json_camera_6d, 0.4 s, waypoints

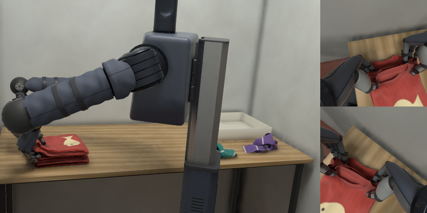R -510 135 1540, 59 75 28, -74 65 -18, 16, tips 11 11 124, 20 39 121, 4 45 123, -13 47 122, -28 49 109. L -459 163 1441, 27 53 80, 74 -65 18, 16, tips 11 -21 124, 21 -55 126, 5 -48 123, -12 -58 121, -28 -75 109. Base. Camera 610, 7 -97 -24
{"right": {"position": [-0.510, 0.135, 1.540], "rotation": [0.321, 0.099, -0.942, -0.737, 0.651, -0.183], "gripper": 0.016, "thumb": [0.011, 0.011, 0.124], "index": [0.020, 0.039, 0.121], "middle": [0.004, 0.045, 0.123], "ring": [-0.013, 0.047, 0.122], "little": [-0.028, 0.049, 0.109]}, "left": {"position": [-0.459, 0.163, 1.441], "rotation": [-0.622, -0.540, 0.567, 0.735, -0.652, 0.185], "gripper": 0.016, "thumb": [0.011, -0.021, 0.124], "index": [0.021, -0.055, 0.126], "middle": [0.005, -0.048, 0.123], "ring": [-0.012, -0.058, 0.121], "little": [-0.028, -0.075, 0.109]}, "base": [0.000, 0.000, 0.000]}

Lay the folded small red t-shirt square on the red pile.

{"right": {"position": [-0.524, 0.136, 1.533], "rotation": [0.333, 0.085, -0.939, -0.774, 0.593, -0.221], "gripper": 0.015, "thumb": [0.011, 0.012, 0.125], "index": [0.020, 0.038, 0.121], "middle": [0.004, 0.045, 0.123], "ring": [-0.013, 0.047, 0.121], "little": [-0.028, 0.049, 0.109]}, "left": {"position": [-0.473, 0.165, 1.434], "rotation": [-0.596, -0.560, 0.575, 0.773, -0.595, 0.222], "gripper": 0.015, "thumb": [0.011, -0.021, 0.124], "index": [0.021, -0.055, 0.126], "middle": [0.005, -0.048, 0.123], "ring": [-0.013, -0.058, 0.122], "little": [-0.027, -0.074, 0.109]}, "base": [0.000, 0.000, 0.000]}
